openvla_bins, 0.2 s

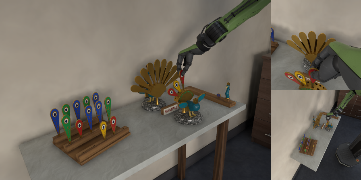R 212 -83 981, -22 95 23, -54 -32 78, 0, tips 15 39 125, 24 53 126, 6 54 126, -10 37 60. Base. Camera 1317, -6 -93 -37

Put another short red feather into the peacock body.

129 129 129 128 128 128 0 128 128 128 128 128 128 128 128 128 128 128 128 128 128 128
